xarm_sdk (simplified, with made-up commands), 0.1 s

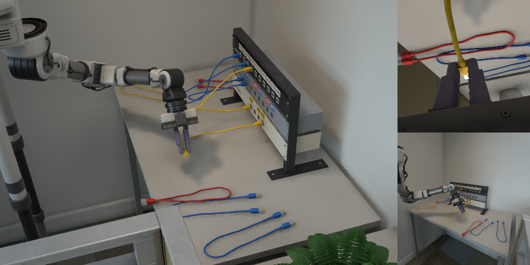R 630 -183 111, -3 -58 -81, 100 -5 0, 12. Base. Camera 298 -1448 1111, 23 78 -58, 95 -31 -4
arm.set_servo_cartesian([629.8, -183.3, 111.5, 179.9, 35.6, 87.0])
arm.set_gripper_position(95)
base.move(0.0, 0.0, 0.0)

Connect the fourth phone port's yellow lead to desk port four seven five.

arm.set_servo_cartesian([654.1, -163.7, 148.6, 180.1, 35.8, 101.6])
arm.set_gripper_position(3)
base.move(0.1, 0.0, 0.0)
